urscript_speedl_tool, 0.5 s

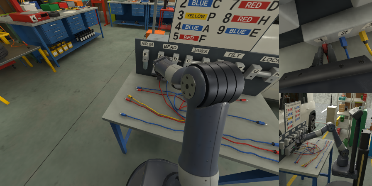R 154 476 606, 19 82 54, 95 -1 -32, 16. Base. Camera 531, 0 73 69, 100 0 0

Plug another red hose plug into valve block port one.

speedl(in_tool([0.005, 0.000, 0.003, 0.00, 0.00, 0.00]), a=5)
rq_move(255)
set_base([-0.001, 0.000, 0.001])
